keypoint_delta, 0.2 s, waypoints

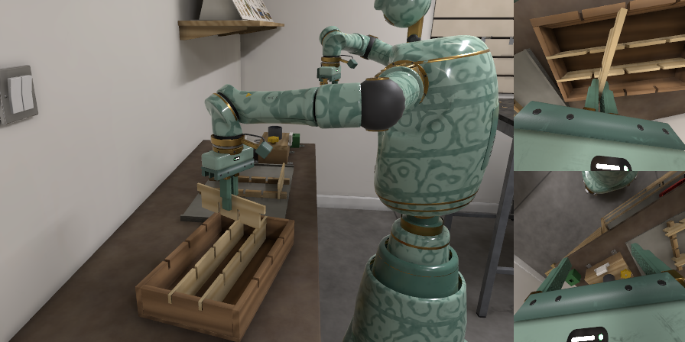R 261 249 1498, 0 100 0, -45 0 -89, 110. L -59 360 823, 0 100 1, -65 1 -76, 5. Base. Camera 497, 0 33 94, 100 0 0

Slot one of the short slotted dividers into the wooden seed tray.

R500500500 L489499448505501501495501497 B500500500
